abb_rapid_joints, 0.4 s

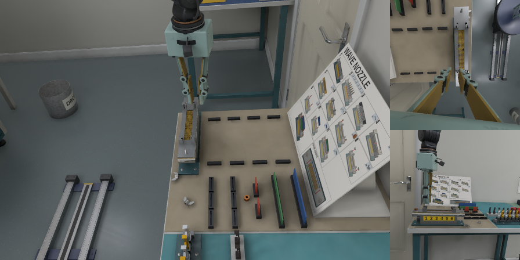R joints -35 52 82 0 46 -46, 782 516 135, 1 0 -100, -99 17 -1, 24. Torso joints 223. Camera 868 -335 766, -9 73 -67, 100 4 -9
MoveAbsJ [-34.5,51.9,81.8,-0.2,46.0,-45.7], vmax, fine, tool0;
g_MoveTo 23.9;
Set_torso [223.1];

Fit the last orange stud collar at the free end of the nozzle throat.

MoveAbsJ [-26.3,51.1,83.6,0.1,45.3,-26.5], vmax, fine, tool0;
